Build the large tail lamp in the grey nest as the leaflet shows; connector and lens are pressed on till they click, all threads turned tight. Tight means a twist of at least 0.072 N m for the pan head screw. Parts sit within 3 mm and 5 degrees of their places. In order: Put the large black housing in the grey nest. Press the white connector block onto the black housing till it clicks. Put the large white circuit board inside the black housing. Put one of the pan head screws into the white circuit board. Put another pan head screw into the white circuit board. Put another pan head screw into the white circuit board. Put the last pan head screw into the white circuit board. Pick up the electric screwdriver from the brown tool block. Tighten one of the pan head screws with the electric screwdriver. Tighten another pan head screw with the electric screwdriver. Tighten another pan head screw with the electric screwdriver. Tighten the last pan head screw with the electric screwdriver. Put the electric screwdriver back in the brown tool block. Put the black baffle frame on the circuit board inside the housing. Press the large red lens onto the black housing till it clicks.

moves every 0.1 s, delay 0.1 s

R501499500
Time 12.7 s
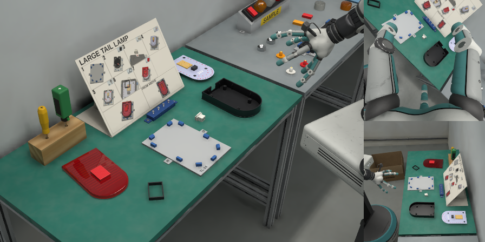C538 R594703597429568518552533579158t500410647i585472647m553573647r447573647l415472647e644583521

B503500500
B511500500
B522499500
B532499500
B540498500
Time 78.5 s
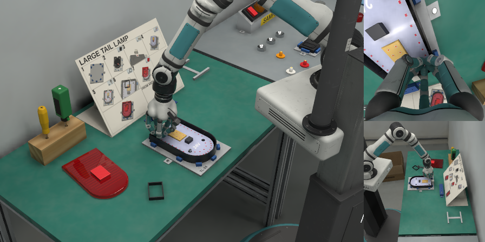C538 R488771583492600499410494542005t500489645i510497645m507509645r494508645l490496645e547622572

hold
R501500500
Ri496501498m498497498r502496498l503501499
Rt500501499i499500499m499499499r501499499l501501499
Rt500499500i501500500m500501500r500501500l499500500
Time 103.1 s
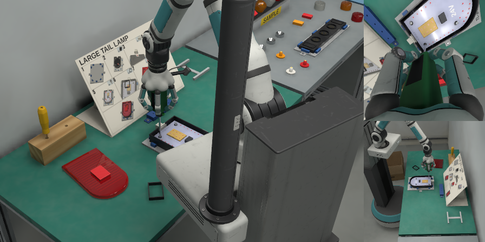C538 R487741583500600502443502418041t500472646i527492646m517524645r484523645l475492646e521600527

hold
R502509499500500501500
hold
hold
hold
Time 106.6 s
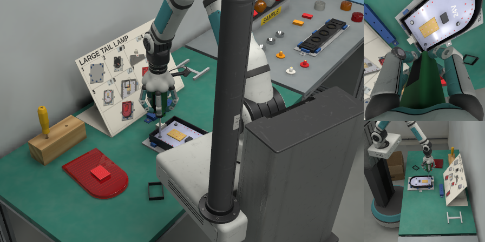C538 R487742583499600503444502417040t500472646i528489646m518522645r490525644l477496645e521600528

hold
R502503498i471517482r505470485l529499483
R502501498
R502499498499502500500i472518481m481479484r504470484l529498483
R501498498499498500500
R501498498500493500500i472519481r504469484
R501498498500491500500i471518480m483479485r504470484
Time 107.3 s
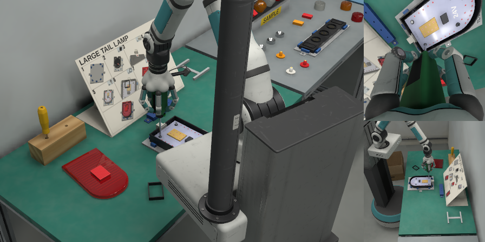C538 R487742583500600502447502415039t500472646i528490646m515522645r489524644l477495645e521600527

R501498498500492501500
R501498498500496501500m487478486
Ri471515481m489477486l530503482
hold
R501498499499501501500
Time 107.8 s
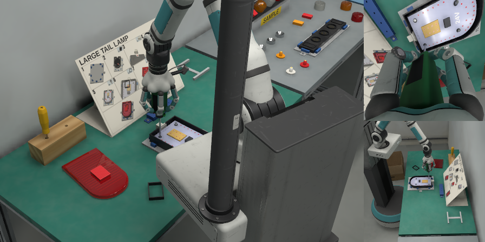C538 R487742582500600503458502409039t500472646i528492645m511524645r485522645l476492646e521600527

Rm490476486
hold
R501498499500500500500i471514482m491476486l530504482
R501498499500494500500
R501498500499490501500i471513482m492475486
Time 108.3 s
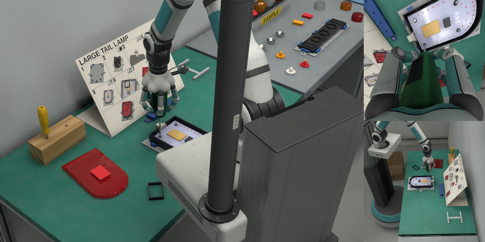C538 R487742582500600503459502409039t500472646i528492645m512524645r485522645l476492646e521600527

R501497500499491501500
R501497500500495500500t500524487m494474486l530506481
R501497499500498500500
R501496499
R502495500i471512481m495473486r509473484l530507481
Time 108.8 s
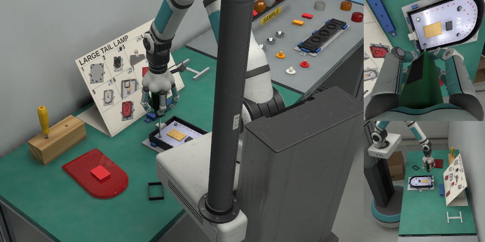C538 R487742582500600502471502404039t500471646i528493645m511524645r484522645l476491646e521599527

R502494500
R501494499
R501494499i470511481m496473486l529508481
hold
Rm497472486
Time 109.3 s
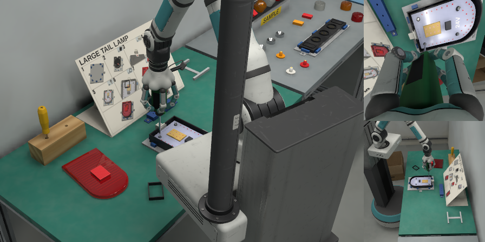C538 R487740582500600502470502404039t500472646i527493645m511524645r484522645l476492646e522598526

hold
hold
Ri470511481m498472486r508473485l529508481
hold
R501499500
hold
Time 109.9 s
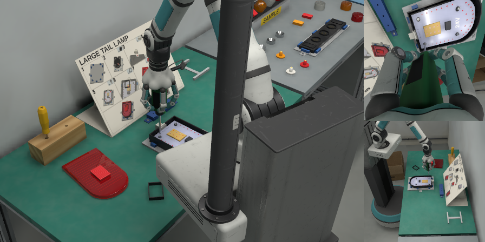C538 R487740582500600502470502404039t500471646i527492646m512523645r485522645l476492646e522598526

Rm499471486r508474485l529509481
hold
hold
R506492496
R513487491500503500500i469511481m500471486
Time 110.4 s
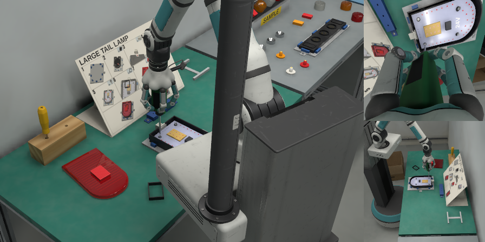C538 R487739582500600502471502404039t500471646i527492646m513523645r485522645l476492646e522598526

R523490483500508500500
R532495478500511500500
R536498475501514500500
R537498474501515500500
R535499475500514500500i469511480m501471486r507474486l529509481
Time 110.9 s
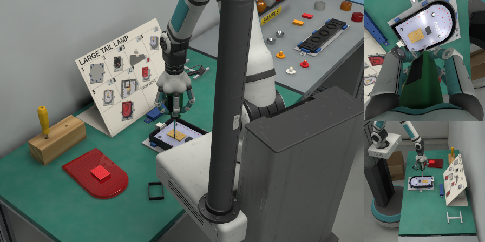C538 R502736572500600503453502412039t500471646i527491646m513523645r485522645l476492646e529592518

R530500479500511500500
R520503486500507500500
R510506493500504500500
R504505497
hold
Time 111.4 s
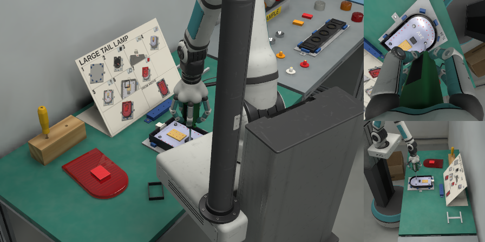C538 R513739564500600503440502420039t500471646i527491646m513523645r485522645l476493646e535589513

hold
hold
R501502500
R501506500
R501507500i469512480m501471486r506473485
R501506499
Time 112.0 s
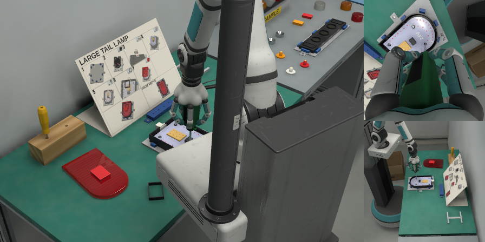C538 R513741564500600503440502420039t500471646i527491646m513523645r485523645l476493646e534590516

R501508499i470511481l529508481
R501510499
Ri470510483m486476484r515477485
R501510500
hold
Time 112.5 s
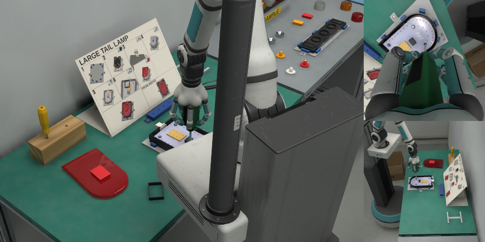C538 R513741564500600503440503420038t500472646i528491645m513523645r486523644l476493645e534590516

hold
hold
hold
hold
hold
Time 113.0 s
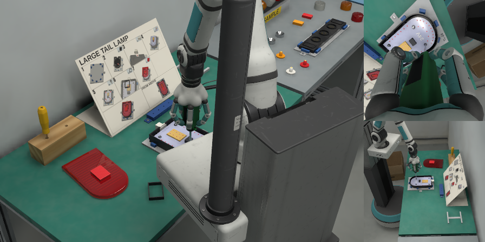C538 R513741564500600503440503420038t500472646i528492645m512524645r487523644l476493645e533591516

hold
hold
hold
hold
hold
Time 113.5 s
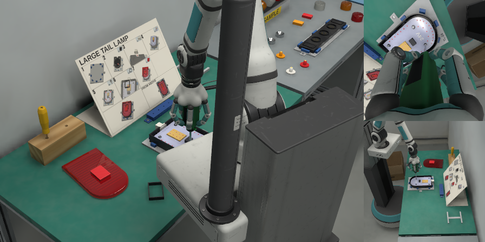C538 R513742564500600503440503420038t500472646i528492645m512523645r487523644l476493645e533591517

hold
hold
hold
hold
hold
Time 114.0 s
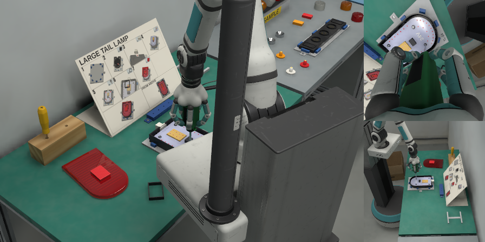C538 R513742564500600503440503420038t500472646i528492645m512523645r487523644l476493645e533591517

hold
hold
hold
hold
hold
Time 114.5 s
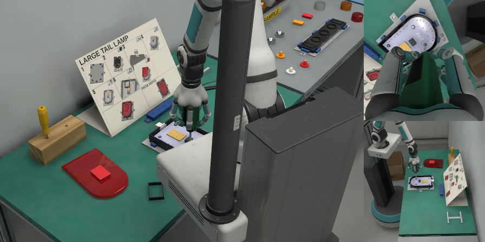C538 R513742564500600503440503420038t500472646i528492645m512523645r487523644l476493645e533591517

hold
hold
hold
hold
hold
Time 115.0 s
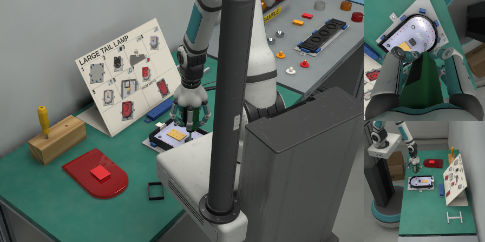C538 R513742564500600503441503420038t500472646i527491646m513523645r487524645l476494645e533591517

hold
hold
Rt500523488i471513482m483478484r509473485l529504483
Ri471515482m481479483r507472485l528501483
R502505498
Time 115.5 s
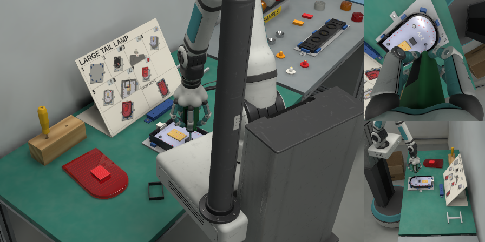C538 R513742564500600503442502419039t500472646i528488646m516521645r491525644l477496645e533591517

Ri471516482m480479483r506472485l528500483
hold
R502502498i471517482m480480484r505472485
R502500498500502500500
R502499498500496500500i472518482r505471485l529499483
R501499498500489500500
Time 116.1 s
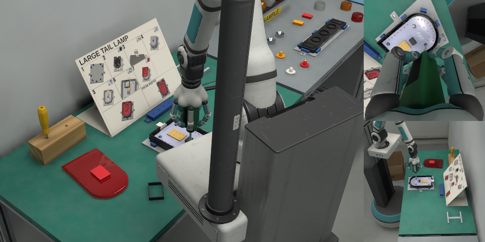C538 R513742564500600503444503417038t500472646i528489646m515522645r490525644l477496645e533591517

R501499498500485500500i471517481m481480484r505471485
R501499498500485500500
R501499499500488501500m485479485r510474485l530504482
R500498499500493501500i472512483m488478486r513475484
R500497499500497501500i472510483m491477486l530507481
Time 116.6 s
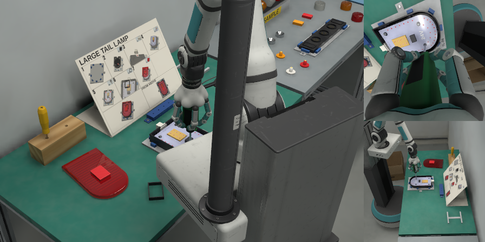C538 R513742564500600503466503406038t500472646i527494645m508524644r484521645l476491646e534591517

R501496499
R501495500i472509483m491476486r515476483l531509480
R501494500
R501494500
R501494499i472508483m492476485r516476483l530509480
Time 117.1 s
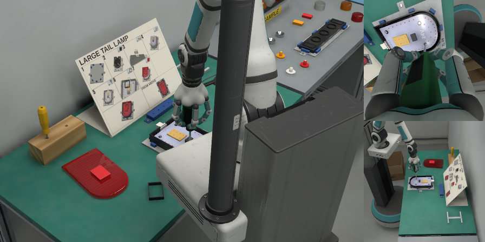C538 R513741564499600503468502405038t500472646i527494645m509524644r484522645l475492646e534590515

hold
hold
Ri471507483m492475485l530509480
hold
R502497500
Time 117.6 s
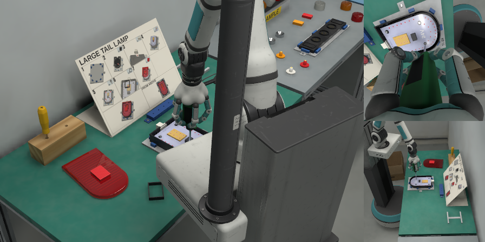C538 R513740563499600503468502405038t500472646i527493645m510524644r485522645l475492646e535589514

R504492504500502500500
R508488509500506500500
R515490517500515500500i471507483m492475485r516476483l530510480
R521495524500523500500
R523499527501526500500
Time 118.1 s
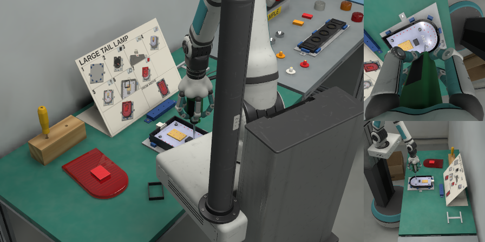C538 R519736571499600503449502414038t500472646i527492645m510524644r486523645l475493646e538589515

R521500525501524500500
R515503517500517500500
R508507508500509500500i471507483m492474485
R503505502501503500500
hold
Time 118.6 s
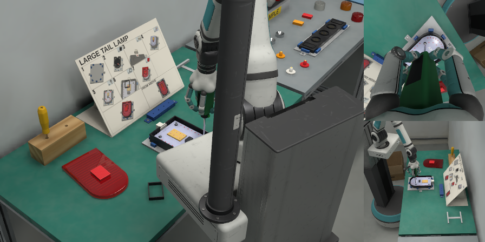C538 R525739579500600503428502431038t500472646i527492646m511523644r486523645l475493646e539592521

hold
R501499499500500500500
hold
R501502499
R501505499
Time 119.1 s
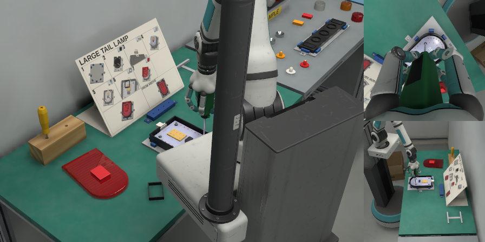C538 R525739579500600503428502431038t500472646i527492646m511523645r486523645l475493646e539592521

R501507499500500501500
R500506499
R501507499i470506483m493474485r515476483l529510481
R501509499
R501510499i470510482m488476484r514476484l529507482
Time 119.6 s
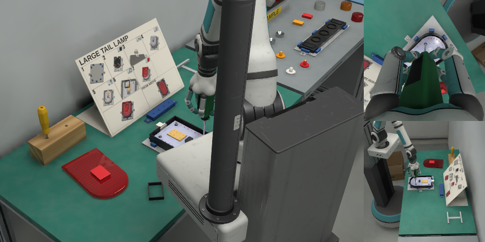C538 R525741579499600504428502431038t500472646i527491645m512523645r487523645l476494645e539593524

hold
hold
hold
hold
hold
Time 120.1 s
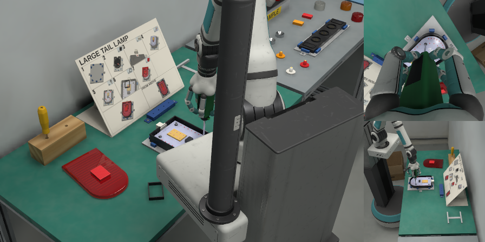C538 R525742579499600504428502431038t500472646i527492645m511523644r487523644l476494645e539593524

hold
hold
hold
hold
hold
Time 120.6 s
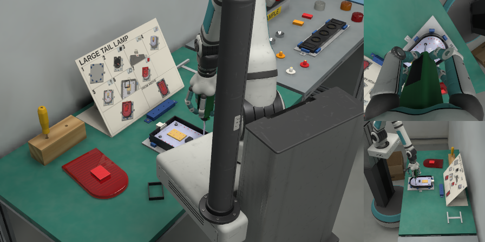C538 R525742579499600503428502431038t500472646i527492645m511523644r487523644l476494645e539593524

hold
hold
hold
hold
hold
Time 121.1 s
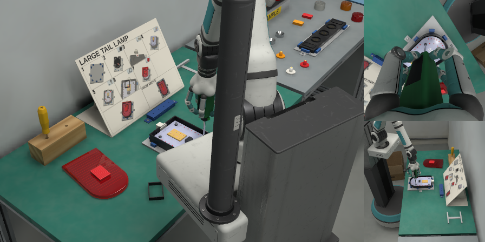C538 R525742579499600503428502431038t500472646i527492645m511523644r487523645l476494645e539593524

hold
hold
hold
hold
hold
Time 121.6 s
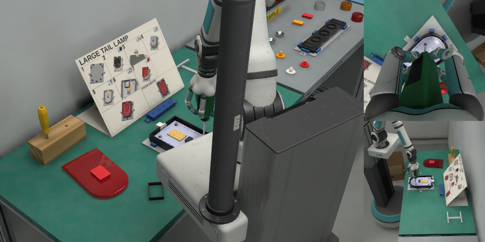C538 R525742579499600503428502431038t500472646i527492645m511523644r487523645l476494645e539594524

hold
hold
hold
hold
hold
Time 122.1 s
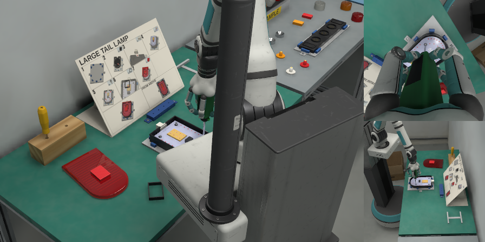C538 R525742579499600503428502431038t500472646i527492645m511523644r487523645l476494645e539594524

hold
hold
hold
Ri471512482m486477484r511474484l529505482
R501505498m484478484r509473484l529503482
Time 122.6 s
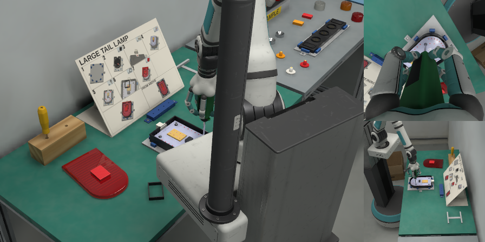C538 R525742579499600503429502430038t500472646i527489645m514522645r490525644l476496645e539594524

hold
Ri471515482m482478484r507472485l529501483
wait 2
R501503498i472516482m482479484r506471485l529500483
R501501498500502500500
R501500498500496500500
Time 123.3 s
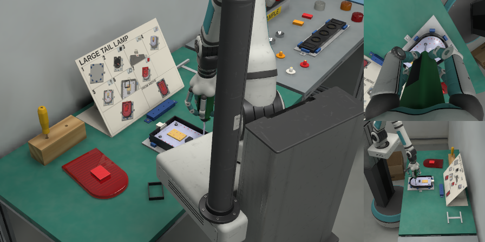C538 R525742579499600504429502429038t500472646i527490646m514522645r490525644l476496645e539594524

R501499498500490500500i472517481m481479483r506471484l529499482
R501499498500487500500
R501499498500486500500
R501499499500489500500i472513482m486478485r510474484l530504482
R500498499500493501500
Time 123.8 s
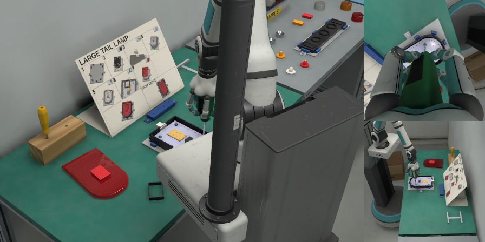C538 R525742578499600503447502415038t500472646i527494645m508524644r484522645l476491646e539593524

R500497499500496501500i472510483m490477485r514476484l530507481
R500496499
R500495499
R501494499i472509484m491476486r515476484l530508481
R501494499
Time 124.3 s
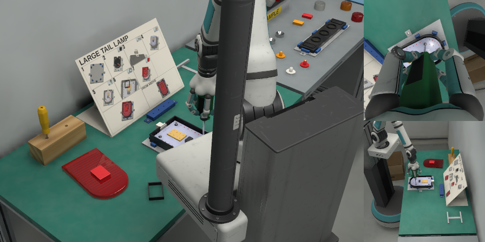C538 R525741578499600503451502413038t500472646i527494645m508524644r484522645l475492646e539593523

R501494500
Ri472508483m491476485r515476484l530508481
hold
hold
R496492503500501500500i471508483r515476484l530509481
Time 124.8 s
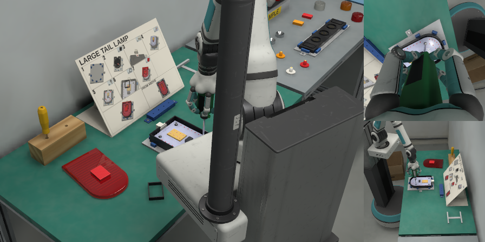C538 R525740578499600503451502413038t500472646i527493645m509524644r485522645l475492646e539592522

R490486508
R481489517500503500500
R473496525500505500500
R468499529500506500500i471507483m492475485r516477484l530510481
R468498529500506500500
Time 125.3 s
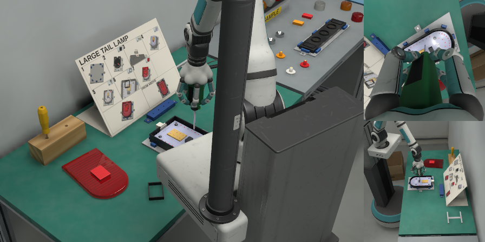C538 R515736587499600503446502416038t500472646i527493645m509524644r485523645l475492646e536594524

R470498527500506500500
R474499523501506500500
R483503515
R492507507
R498505503500501500500
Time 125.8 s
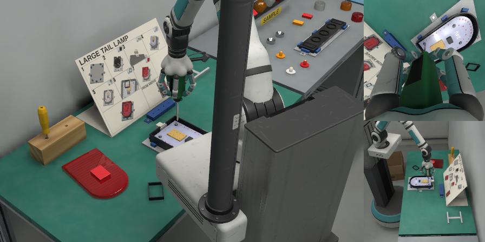C538 R501738600500600503439503421038t500472646i527492645m510524644r486523645l475493646e528601533

hold
R501498499
hold
hold
Ri471506483m491475485l529510481
R501500499500500501500
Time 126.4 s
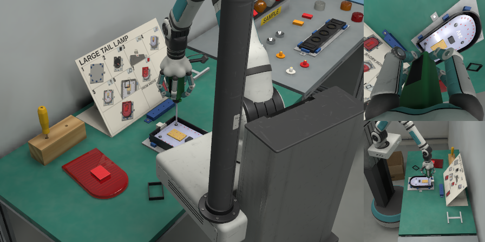C538 R501739600500600503438503422038t500472646i527492645m510524644r486523645l475493646e528602533

R501503499
R501506499
R501507500
R501506500
R501508499
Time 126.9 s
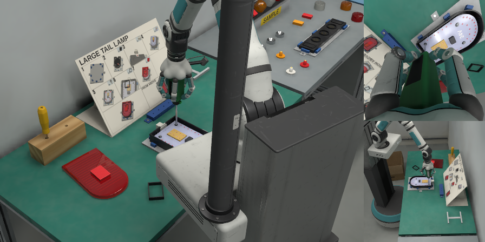C538 R501741600499600503438502422038t500472646i527492645m510524644r487523645l475494645e527603535

R501510499
Ri471509483m489476485r514476484l529507482
hold
hold
hold
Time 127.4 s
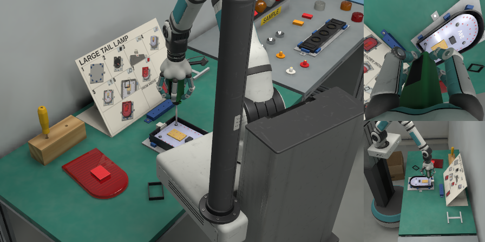C538 R501741600499600503438502422038t500472646i527492645m510524644r487523644l476494645e527603535

hold
hold
hold
hold
hold
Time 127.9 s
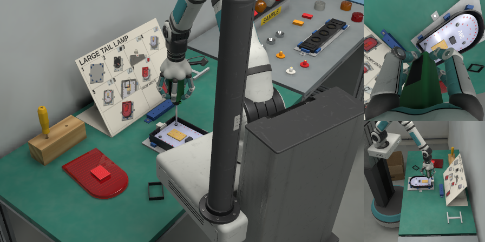C538 R501741600500600503438502422038t500472646i527492645m510524644r487523645l476494645e527603535

hold
hold
hold
R502508499501500501500
hold
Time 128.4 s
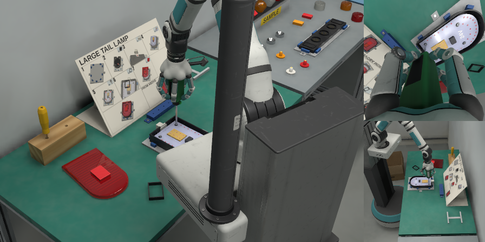C538 R501742600500600503438502422038t500472646i527492645m510524644r487523645l476494645e527603535

hold
R501507499500500500500
hold
hold
hold
